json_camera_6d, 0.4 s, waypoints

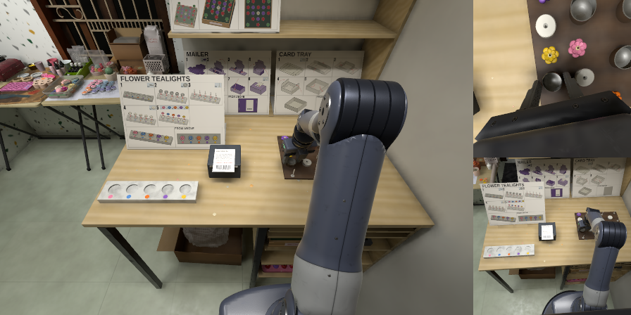R 215 9 837, -4 52 85, 98 -13 12, 47. Base. Head -6 45. Camera 632, 0 -71 -71
{"arm": {"position": [0.215, 0.009, 0.837], "rotation": [-0.170, -0.846, 0.505, 0.985, -0.126, 0.120], "gripper": 0.047}, "base": [0.000, 0.000, 0.000], "head": [-0.104, 0.787]}

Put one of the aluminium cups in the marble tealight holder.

{"arm": {"position": [0.214, 0.012, 0.839], "rotation": [-0.169, -0.844, 0.508, 0.985, -0.126, 0.119], "gripper": 0.044}, "base": [0.000, 0.000, 0.001], "head": [-0.098, 0.786]}
